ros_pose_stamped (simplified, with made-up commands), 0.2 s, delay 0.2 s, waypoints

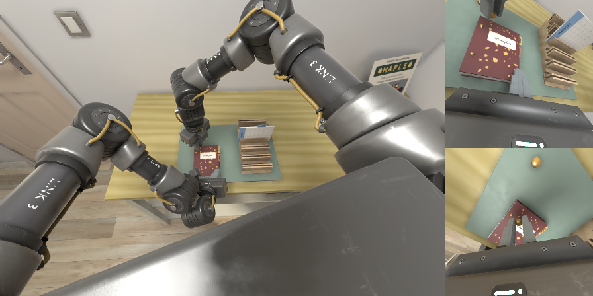R 512 -66 870, 0 0 -100, 56 -83 0, 15. L 384 -100 842, 69 -49 -53, -40 -87 29, 0. Base. Head -20 57. Camera 114 -23 1455, 51 -19 -84, -34 -94 0
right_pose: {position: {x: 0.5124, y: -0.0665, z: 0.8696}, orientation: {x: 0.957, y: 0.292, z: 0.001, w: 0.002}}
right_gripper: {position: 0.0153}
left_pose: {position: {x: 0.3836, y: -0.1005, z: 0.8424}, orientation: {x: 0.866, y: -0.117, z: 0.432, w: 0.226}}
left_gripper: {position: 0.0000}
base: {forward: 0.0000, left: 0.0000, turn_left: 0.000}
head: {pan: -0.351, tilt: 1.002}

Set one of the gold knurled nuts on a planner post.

right_pose: {position: {x: 0.5044, y: -0.0527, z: 0.8694}, orientation: {x: 0.944, y: 0.330, z: 0.001, w: 0.002}}
right_gripper: {position: 0.0000}
left_pose: {position: {x: 0.3837, y: -0.1002, z: 0.8400}, orientation: {x: 0.869, y: -0.120, z: 0.424, w: 0.224}}
base: {forward: 0.0000, left: 0.0000, turn_left: 0.001}
